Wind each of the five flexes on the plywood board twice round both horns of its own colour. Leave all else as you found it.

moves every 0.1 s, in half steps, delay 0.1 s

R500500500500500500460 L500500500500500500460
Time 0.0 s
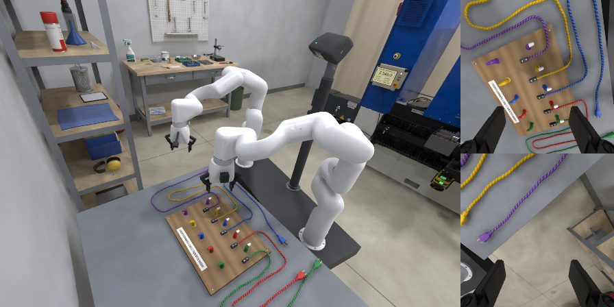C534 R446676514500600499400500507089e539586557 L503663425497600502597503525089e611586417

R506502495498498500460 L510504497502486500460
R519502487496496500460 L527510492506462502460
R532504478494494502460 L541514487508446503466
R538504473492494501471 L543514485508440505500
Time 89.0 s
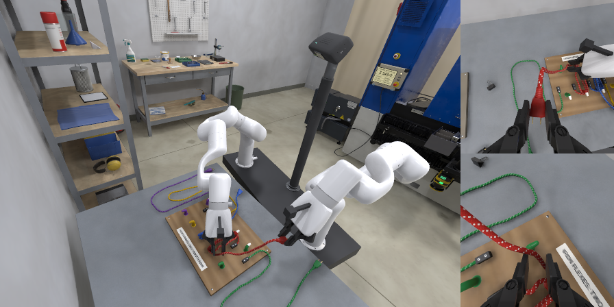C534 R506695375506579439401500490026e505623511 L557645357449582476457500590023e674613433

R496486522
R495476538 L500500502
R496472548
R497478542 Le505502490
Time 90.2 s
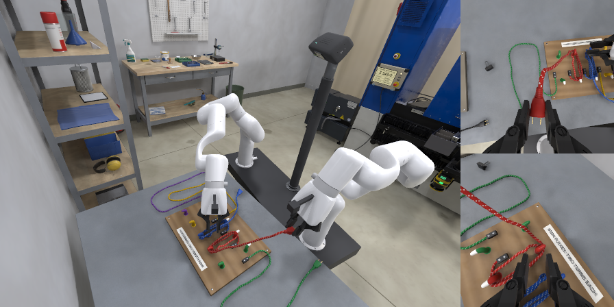C534 R496680392503578438400500495026e503607528 L566641368468594485449496586023e674612429

R459468509500508500500 L548514600515480459500
R480484502 L540528606507480464500
L527538609496482470500e503508518
L517542608490484475500
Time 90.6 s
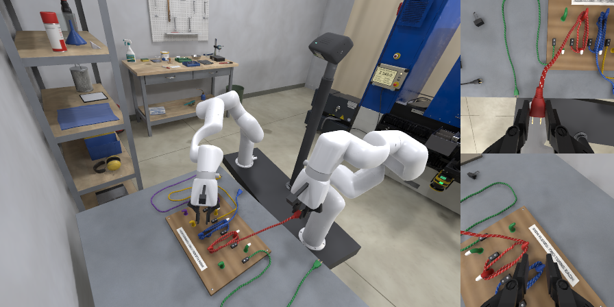C534 R489674393500578438400500500026e503607530 L575645388495599491437504578023e672612434

L511546611485484483500
L505548609481484490500
L504554603480484500500
L502562600479484508500
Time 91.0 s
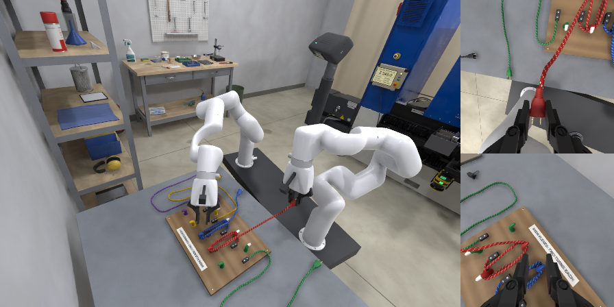C534 R489674393500578438400500500026e503607530 L577654410507597478430520568023e675617437

L504572595484482521500
L505582587492480529500
L509594567501478532500
L510604551508478529500
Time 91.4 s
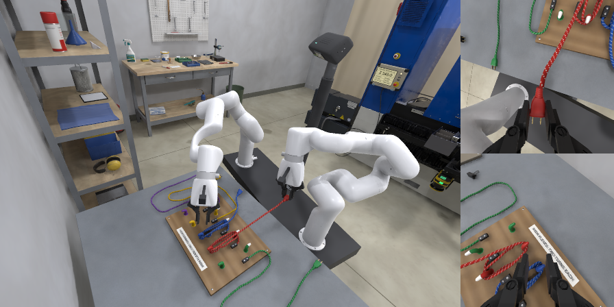C534 R489674393500578438400500500026e503607530 L577669429496595468419515556023e685633437

L505610537512478521500
L497610534513478513500
L478598546514476505500
L458578567514478499500
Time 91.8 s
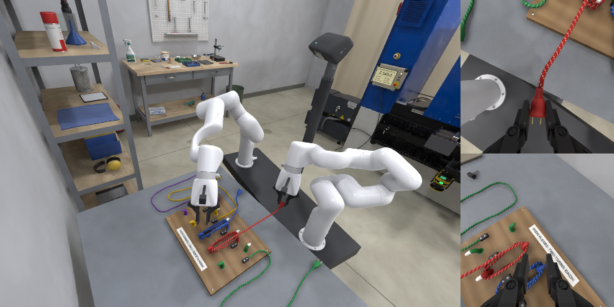C534 R489674393500578438400500500026e503607530 L578691436488595472410502543023e688639433

R500500502 L437550581514478497500e428412601
L423522584512480499500e411424607
L411508581512480499500e397436602
L402504572512480499500e386442591
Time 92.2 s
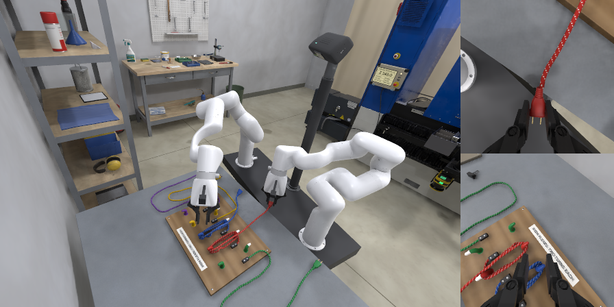C534 R489674393500578438400500500026e503606530 L564700452494597477404501529023e670623454

R500500500 L403514554510484499500e388456575
L407522539508490501500e395470560
L424530524
L445530514
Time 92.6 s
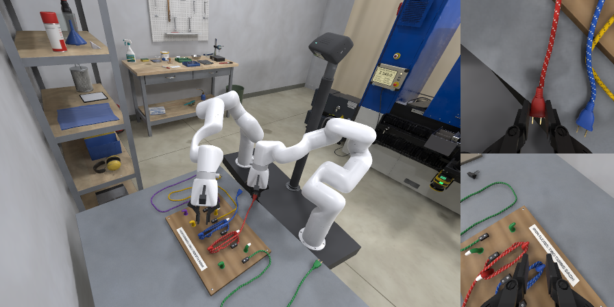C534 R489674393500578438400500500026e503606530 L546704461498598481402501519023e648616468

L469522506504500502500
L486510503504500502519
L498506500
hold
